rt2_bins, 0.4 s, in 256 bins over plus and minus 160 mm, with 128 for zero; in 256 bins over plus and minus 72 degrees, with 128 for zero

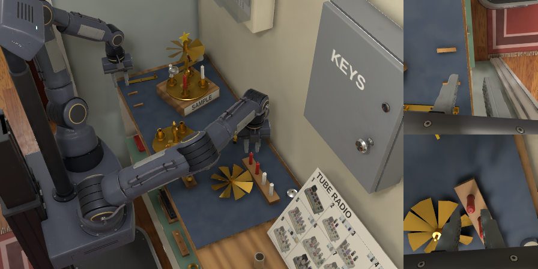R 611 -124 115, 0 0 -100, 94 -34 0, 25. L 295 382 137, 0 -1 -100, -99 17 0, 32. Base. Camera 34 -1103 1386, 26 64 -73, 92 -40 -3

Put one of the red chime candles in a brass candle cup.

0 129 129 117 128 129 127 196 128 127 128 128 128 128 180 128 128 128
